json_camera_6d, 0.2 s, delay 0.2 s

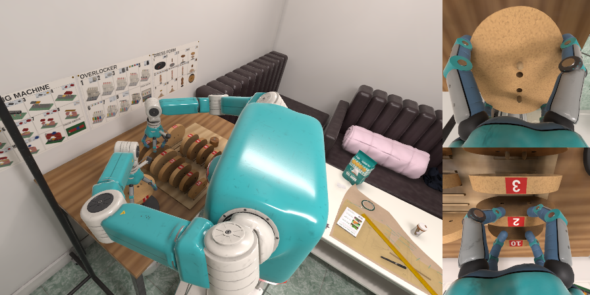R -322 -8 1146, -14 76 64, -97 2 -23, 51, tips 0 -32 123, 32 0 123, 0 32 123, -32 0 123. L -345 170 935, -13 74 66, 97 -3 22, 126, tips 0 80 118, 78 0 118, 0 -77 119, -78 0 118. Base. Camera 917, 13 -75 -65
{"right": {"position": [-0.322, -0.008, 1.146], "rotation": [0.186, 0.653, -0.734, -0.973, 0.017, -0.231], "gripper": 0.051, "thumb": [0.000, -0.032, 0.123], "index": [0.032, 0.000, 0.123], "middle": [0.000, 0.032, 0.123], "ring": [-0.032, 0.000, 0.123]}, "left": {"position": [-0.345, 0.170, 0.935], "rotation": [-0.185, -0.673, 0.716, 0.974, -0.031, 0.223], "gripper": 0.126, "thumb": [0.000, 0.080, 0.118], "index": [0.078, 0.000, 0.118], "middle": [0.000, -0.077, 0.119], "ring": [-0.078, 0.000, 0.118]}, "base": [0.000, 0.000, 0.000]}

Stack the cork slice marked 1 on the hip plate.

{"right": {"position": [-0.324, 0.007, 1.160], "rotation": [0.185, 0.654, -0.733, -0.972, 0.015, -0.233], "gripper": 0.051, "thumb": [0.000, -0.033, 0.123], "index": [0.032, 0.000, 0.123], "middle": [0.000, 0.032, 0.123], "ring": [-0.032, 0.000, 0.123]}, "left": {"position": [-0.347, 0.178, 0.942], "rotation": [-0.186, -0.673, 0.716, 0.974, -0.031, 0.224], "gripper": 0.126, "thumb": [-0.001, 0.030, 0.125], "index": [0.025, 0.009, 0.123], "middle": [-0.003, -0.029, 0.125], "ring": [-0.012, 0.009, 0.119]}, "base": [0.000, 0.000, 0.000]}
